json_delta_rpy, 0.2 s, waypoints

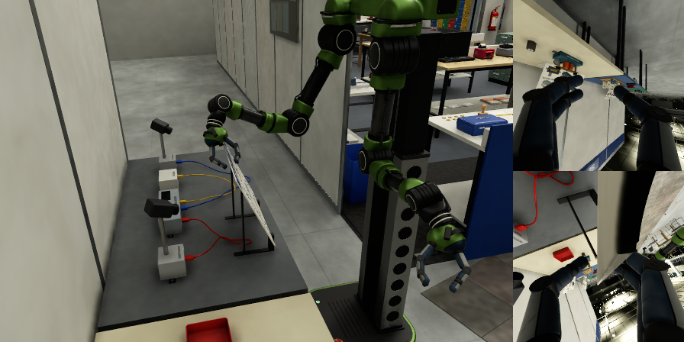R 582 29 321, -32 68 -66, -93 -9 36, 30, tips 0 -24 145, 12 23 146, -12 22 146. L 169 696 229, 51 64 -58, -79 62 0, 44, tips 0 31 145, 12 -30 146, -12 -30 147. Base. Camera 742 1347 899, -17 -89 -42, -98 21 -3

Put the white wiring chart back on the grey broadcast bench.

{"right": {"position": {"x": 4.2, "y": -0.2, "z": 13.3}, "rotation": {"roll": 0.1, "pitch": 0.0, "yaw": -0.2}, "thumb": {"thumb_x": 0.0, "thumb_y": -0.6, "thumb_z": -0.1}, "index": {"index_x": 0.0, "index_y": -0.6, "index_z": 0.0}, "middle": {"middle_x": 0.0, "middle_y": 0.3, "middle_z": -0.1}}, "left": {"position": {"x": 0.1, "y": 0.2, "z": -0.2}, "thumb": {"thumb_x": 0.0, "thumb_y": 0.7, "thumb_z": -0.1}, "index": {"index_x": 0.0, "index_y": -0.1, "index_z": -0.1}, "middle": {"middle_x": 0.0, "middle_y": -0.1, "middle_z": -0.1}}, "base": {"forward": 0.0, "left": 0.1, "turn_left": 0.0}}
